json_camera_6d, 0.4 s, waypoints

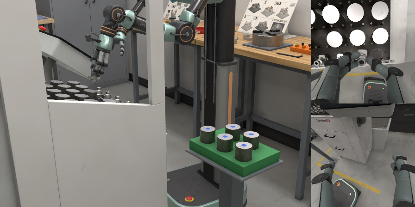R -245 -269 2280, -34 80 -49, -85 -4 52, 126, tips 0 -75 146, 12 74 147, -12 74 147. L -237 -125 1640, -33 94 10, -49 -26 83, 14, tips 0 15 144, 12 -15 146, -12 -17 146. Base. Camera 620, -3 -94 -35
{"right": {"position": [-0.245, -0.269, 2.280], "rotation": [-0.395, -0.597, -0.698, -0.855, -0.039, 0.518], "gripper": 0.126, "thumb": [0.000, -0.075, 0.146], "index": [0.012, 0.074, 0.147], "middle": [-0.012, 0.074, 0.147]}, "left": {"position": [-0.237, -0.125, 1.640], "rotation": [-0.809, -0.224, -0.543, -0.488, -0.259, 0.834], "gripper": 0.014, "thumb": [0.000, 0.015, 0.144], "index": [0.012, -0.015, 0.146], "middle": [-0.012, -0.017, 0.146]}, "base": [0.000, 0.000, 0.000]}

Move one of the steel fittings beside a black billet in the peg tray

{"right": {"position": [-0.244, -0.269, 2.279], "rotation": [-0.394, -0.597, -0.698, -0.855, -0.041, 0.517], "gripper": 0.126, "thumb": [0.000, -0.075, 0.146], "index": [0.012, 0.074, 0.147], "middle": [-0.012, 0.074, 0.147]}, "left": {"position": [-0.194, -0.091, 1.511], "rotation": [-0.826, -0.209, -0.523, -0.474, -0.242, 0.846], "gripper": 0.000, "thumb": [0.000, -0.010, 0.131], "index": [0.012, 0.005, 0.137], "middle": [-0.012, 0.005, 0.136]}, "base": [0.000, 0.000, 0.000]}
